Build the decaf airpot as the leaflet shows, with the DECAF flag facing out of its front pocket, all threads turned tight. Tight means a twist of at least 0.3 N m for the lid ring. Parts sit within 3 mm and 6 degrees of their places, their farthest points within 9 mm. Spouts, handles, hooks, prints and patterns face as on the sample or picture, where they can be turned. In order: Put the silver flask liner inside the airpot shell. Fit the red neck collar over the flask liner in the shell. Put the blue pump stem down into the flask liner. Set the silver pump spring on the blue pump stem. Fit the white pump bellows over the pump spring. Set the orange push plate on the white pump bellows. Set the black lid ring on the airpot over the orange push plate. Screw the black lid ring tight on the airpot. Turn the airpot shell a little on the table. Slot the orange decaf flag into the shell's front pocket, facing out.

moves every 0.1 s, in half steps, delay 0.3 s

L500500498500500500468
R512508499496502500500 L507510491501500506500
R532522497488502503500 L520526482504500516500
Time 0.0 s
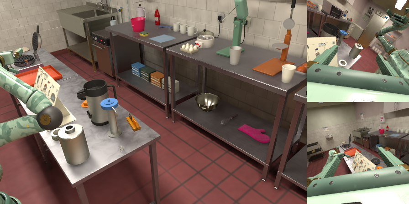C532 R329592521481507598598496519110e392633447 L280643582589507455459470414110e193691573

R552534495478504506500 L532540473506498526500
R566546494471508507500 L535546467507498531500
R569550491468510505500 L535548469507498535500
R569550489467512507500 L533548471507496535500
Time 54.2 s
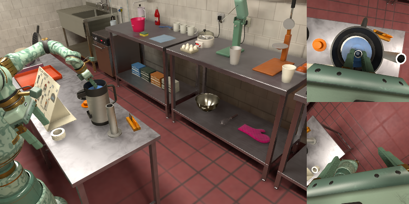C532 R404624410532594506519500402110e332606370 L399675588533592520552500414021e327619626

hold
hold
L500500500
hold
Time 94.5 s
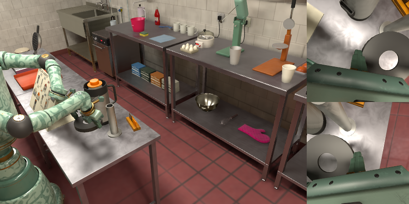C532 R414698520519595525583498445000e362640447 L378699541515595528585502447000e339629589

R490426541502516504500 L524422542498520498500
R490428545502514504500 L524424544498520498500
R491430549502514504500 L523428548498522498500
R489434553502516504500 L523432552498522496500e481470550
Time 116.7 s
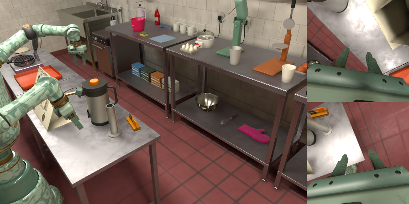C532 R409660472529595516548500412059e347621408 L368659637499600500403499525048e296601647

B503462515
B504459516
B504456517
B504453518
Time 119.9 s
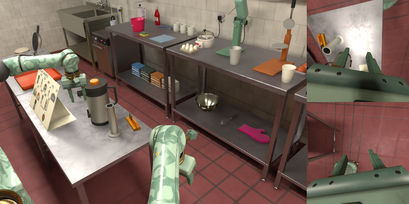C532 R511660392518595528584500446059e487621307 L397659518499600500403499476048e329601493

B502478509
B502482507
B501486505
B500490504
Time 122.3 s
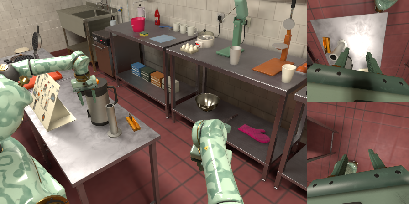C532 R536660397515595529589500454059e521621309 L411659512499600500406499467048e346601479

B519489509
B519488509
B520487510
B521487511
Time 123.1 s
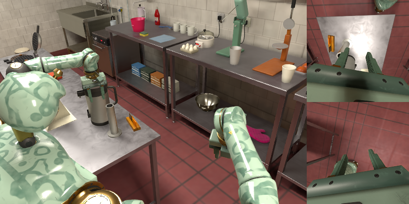C532 R552660412513595530591500459059e541621322 L420659519499600500408499461048e357601482

B524485512
B525485512
B525485512
B526484512
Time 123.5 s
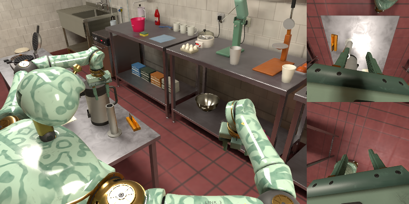C532 R562660421512595530593500462059e554621331 L426659523499600500409499458048e364601484

B526483513
B527484513
B527484513
B527483513
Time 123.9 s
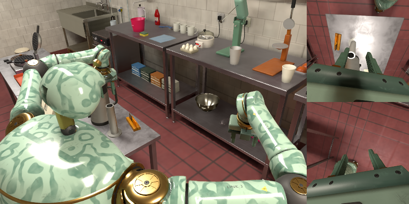C532 R572660431511595531594500466059e567621341 L432659529499600500411499455048e372601487

B527483514
B528483514
B528483514
B528483514
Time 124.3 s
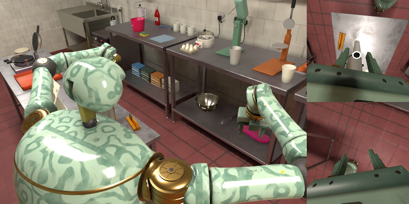C532 R582660443510595531595500469059e581621352 L439660534499600500413499451048e380601490

B528483513
B529482513
B529482514
B529483514
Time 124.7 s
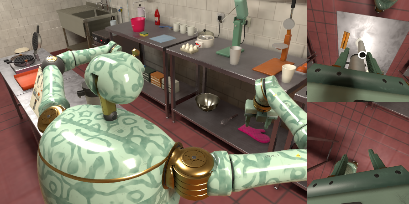C532 R592660455508595532596500474059e594621365 L445659541499600500415499447048e388601494

B528483514
B528483514
B528483514
B528483514
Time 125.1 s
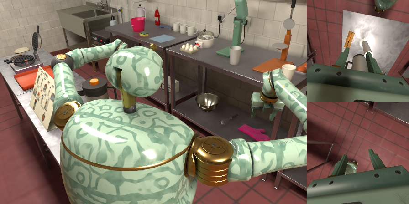C532 R602660468507595532597500478059e608621378 L451659547499600500417499444048e396601498

B528483513
B528483513
B527483513
B527483514
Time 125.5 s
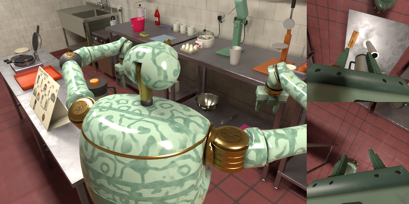C532 R610660481506595532598500482059e621621391 L457659554499600500420499440048e404601503

B527483513
B526484513
B526485513
B525485512
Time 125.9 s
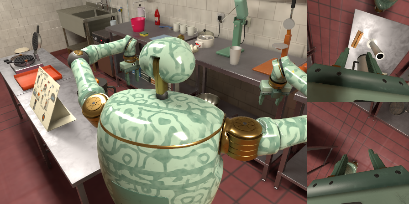C532 R618660494504595532599500486059e632621405 L462659560499600500422499437048e411601507

B525485512
B524485512
B524485512
B523485511
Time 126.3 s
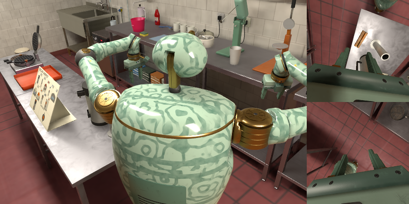C532 R625660507503595532599500490059e643621418 L466660567500600499425499434048e418601512

B522486511
B522487510
B521487510
B520488510
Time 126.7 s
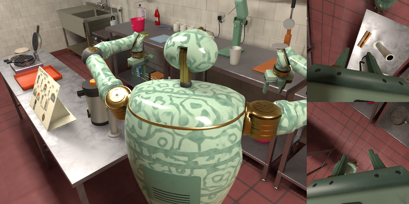C532 R632660519502595533600500493059e653621431 L471659573499600499427499431048e424601516

B519488510
B519488509
B518489509
B517490508
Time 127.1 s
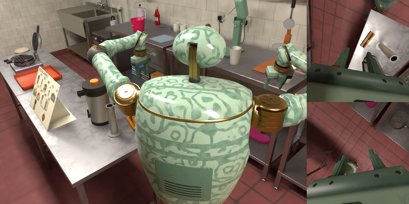C532 R637660529501595533600500496059e660621443 L474659579499600499429499429048e430601521

B516490508
B515491507
B514491507
B513492506
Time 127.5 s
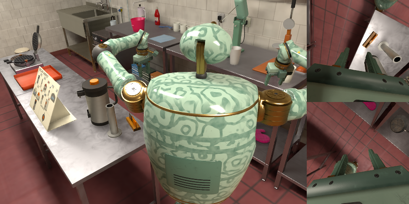C532 R641660539500595533600500499059e667621453 L477660584499600499431499427048e434601524

B513492506
B512493506
B510494505
B509494504
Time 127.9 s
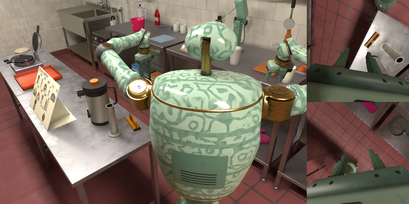C532 R644660546499595533600500501059e672621461 L479659587499600499433499426048e437601527

B508495504
B507495504
B506496503
B505497503
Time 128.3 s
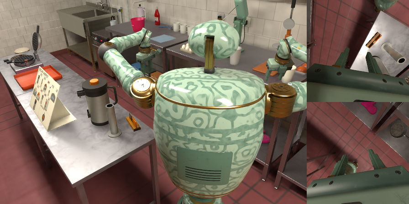C532 R646660551499595533600500503059e675621467 L480659590500600499434499425048e440601530

B504498502
B503498501
B502499501
hold
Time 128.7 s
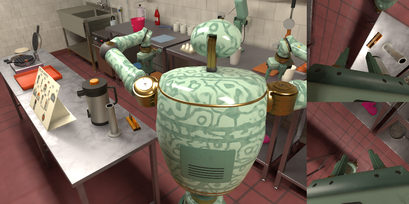C532 R647660554499595533600500504059e677621470 L481659592499600499435499424048e441601531

hold
hold
hold
hold
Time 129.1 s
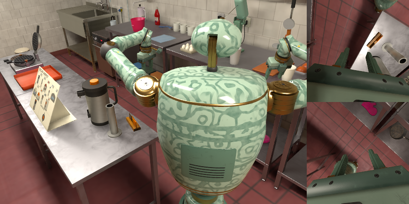C532 R647660555499595533600500504059e678621472 L481659592500600499435499424048e442601532

L476504498500498500500
L449508495500492500500
L425516495500474500500
L409524495500456500500
L399526498500446500500
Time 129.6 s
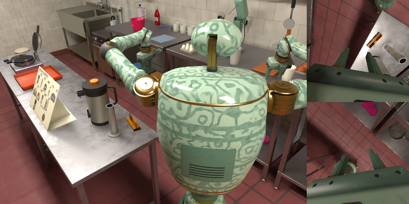C532 R647661555498595533600500504059e678621472 L479660592499600499435499424048e441602531

L398520502502440500500
L396516504502438500500
L396512504500438500500
L400510506500442500500
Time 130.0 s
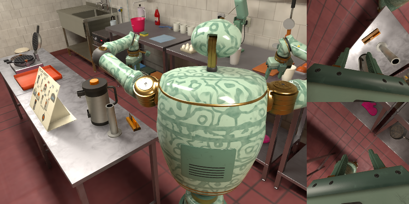C532 R647660555498595533600500504059e678621472 L460664592500600499460499408048e432606525

L406508505500448502500
L424506503500460502500
L446502503502474500500
L474500502502488500500
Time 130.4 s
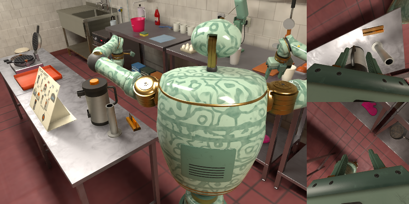C532 R647660555499595533600500504059e678621472 L438667593501600500505499400048e428610521

hold
L500498500500500502500
hold
L500502498
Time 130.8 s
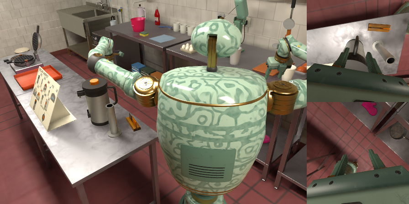C532 R647660555499595533600500504059e678621472 L426669594501600500527500404048e427611521

L498512498510500503500
L494524499521498506500
L492530497527496507500
L492534499525496508500
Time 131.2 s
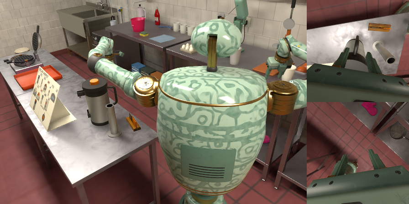C532 R647660555499595533600500504059e678621472 L426669594500600500527500404048e427611521

L494536503516498504500
L497540506
L497538506
L499532506
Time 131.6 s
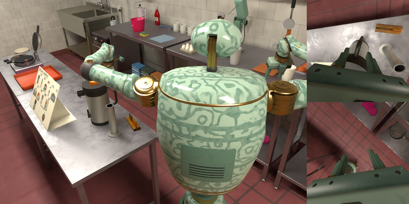C532 R647660555499595533600500504059e678621472 L424675594494598517529518406048e420616512

L498518502
hold
hold
L500498500500500500461
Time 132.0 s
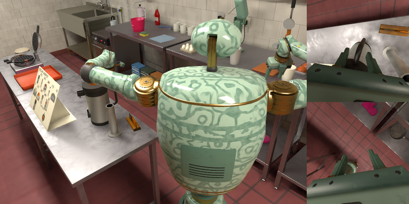C532 R647660555499595533600500504059e678621472 L423684595494598519529520407048e420619513

hold
hold
hold
hold
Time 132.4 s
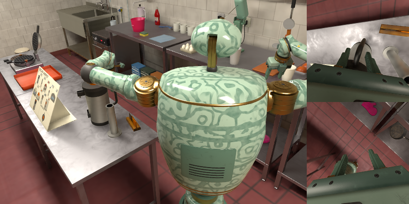C532 R647660555499595533600500504059e678621472 L423684595494598520529521407028e420619513

hold
L499498506502488500504
L495498515502476500500
L492498521502470500500
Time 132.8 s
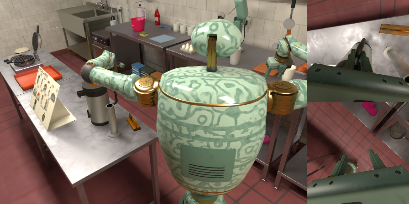C532 R647660555499595533600500504059e678621472 L423684595494598519528520406016e420619513

L490498523502470500500
L490498523502470500500
L488498521502470500500
L486498519502472500500
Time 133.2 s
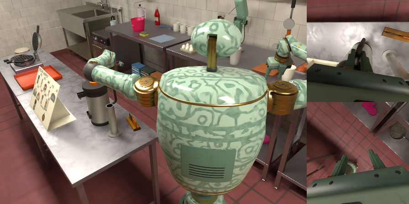C532 R647660555499595533600500504059e678621472 L422684599491598518543520412016e422618516

L484498520502472502500
L484498518502470502500
L483498516502470500500
L483498516502472500500
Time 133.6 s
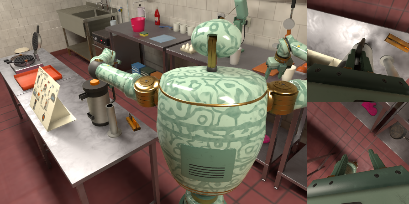C532 R647660555499595533600500504059e678621472 L419684603487598516561520423016e427619522

L485498513500476502500
L491496507500486502500
hold
hold
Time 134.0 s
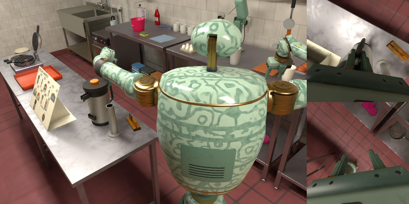C532 R647660555499595533600500504059e678621472 L415684606484598513576520438016e432619528

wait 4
L500494500
hold
hold
L500494500502500500528
hold
hold
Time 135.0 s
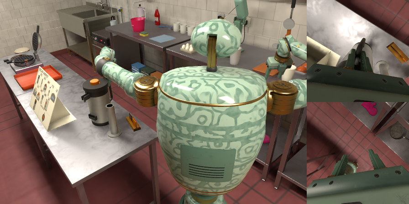C532 R647660555499595533600500504059e678621472 L414684607483598512578520441016e434620529

hold
hold
hold
hold
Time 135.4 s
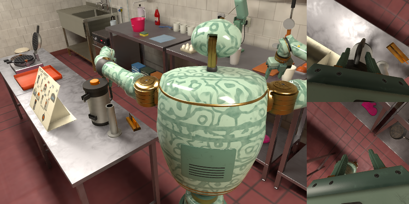C532 R647660555499595533600500504059e678621472 L415684607484598512578521441044e434620529

hold
hold
L500502498
hold
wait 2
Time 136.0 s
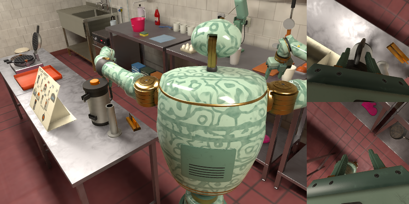C532 R647660555499595533600500504059e678621472 L414684607483598512578521441044e434620529

L511480505
L521458512500498500500
L534440517500490502500
L542432518501476506500
L555444511501460510500e536460523
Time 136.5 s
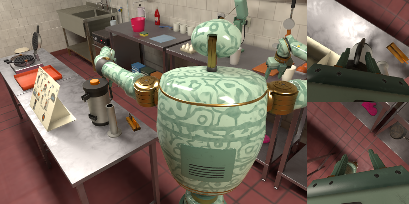C532 R647660555499595533600500504059e678621472 L415683608484598512578521441044e434619529

L568464498501446512515
L571488485505440514500
L570506475507438515500
L565516470510438517500
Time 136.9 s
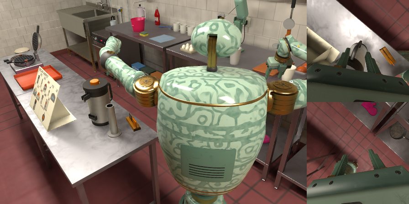C532 R647660555499595533600500504059e678621471 L425670611478597509586524456044e440612533

L561522466510438519500
L555528463512438519500
L549532461516438521500
L542534460518440524500
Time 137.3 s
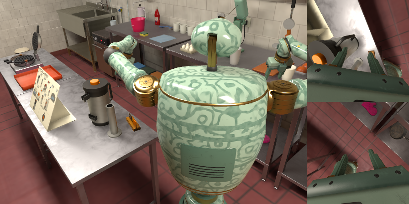C532 R647660555499595533600500504059e678621471 L440670606463593501593537500059e445608536

L540536458518442524500
L538540456521444526500
L534540455523444528500
L528542453525446528500
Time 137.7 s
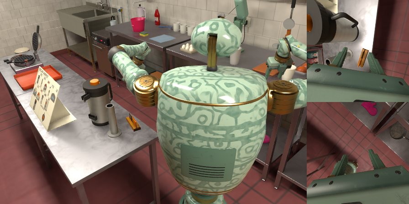C532 R647660555499595533600500504059e678621471 L451677598450586491575548545059e450610539

L524546452527448530500
L521548450529450531500
L519548450529452533500
L517552448531454535500
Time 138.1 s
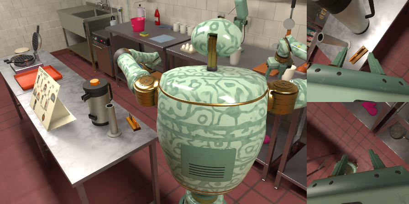C532 R647660555499595533600500504059e678621471 L458686588438577481538550578059e455615542

L513556447533454535500
L509558445533458535500
L507560447531462535500
L506552457527470530500
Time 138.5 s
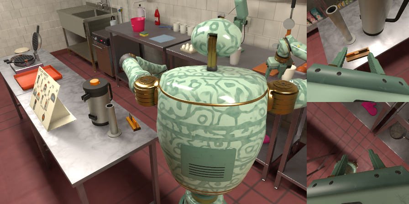C532 R647660555499595533600500504059e678621471 L462697577428564473495534594059e461623545

L505538469520480520500e522528504
L502518484509490509500
L500504496502498502500
hold
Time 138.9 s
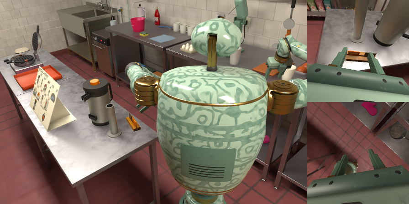C532 R647660555499595533600500504059e678621471 L464710566422552465463506593059e466635545

hold
L491512495
L483526492500498500500
L477534490
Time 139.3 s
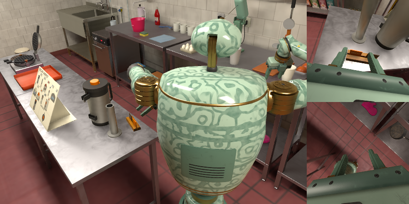C532 R647660555499595533600500504059e678621472 L464712564421550465459500591059e468636546

L475534488
L479534490
L483532492
L485528491
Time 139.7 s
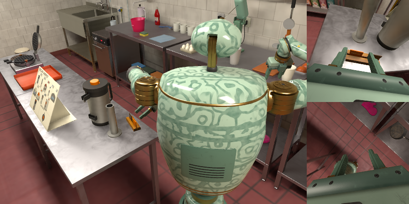C532 R647660555499595533600500504059e678621472 L461717562421550464458500591059e466640545

L487524493
L492514497
hold
hold
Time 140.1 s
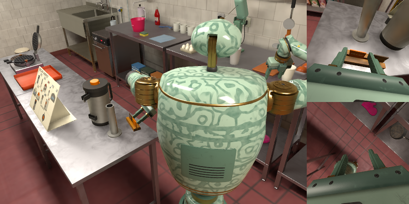C532 R647660555499595533600500504059e678621472 L457724560421550464458500591059e465645543

L500498498500500500484
hold
hold
hold
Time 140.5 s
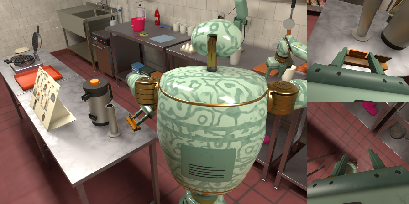C532 R647660555499595533600500504059e678621472 L456726560421550464458500591059e465646543

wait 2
L500476498
L500450500500502498500
L502430504497510488500
L505420506496520480500
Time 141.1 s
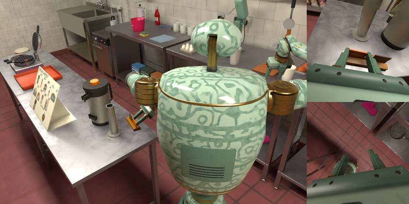C532 R647660555499595533600500504059e678621472 L456725560421550464458500591047e465646543

L509418511496528476500
L512422517494532474500
L516426525494536474500
L519432528496536474500
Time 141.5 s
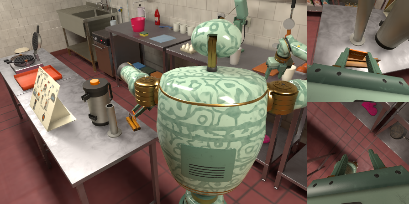C532 R647660555498595533600500504059e678621472 L457710561424558472469505595047e456633543

L519436534496536476500
L520440540496538478500
L520446544498540480500
L517448547500540482500
